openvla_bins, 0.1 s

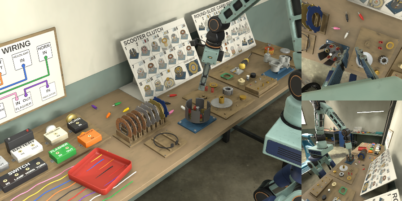R 223 -73 1663, -15 82 56, 22 -52 82, 28. Base. Camera 1778, -2 -85 -53

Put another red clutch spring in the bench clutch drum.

138 121 142 128 125 126 53 128 128 128
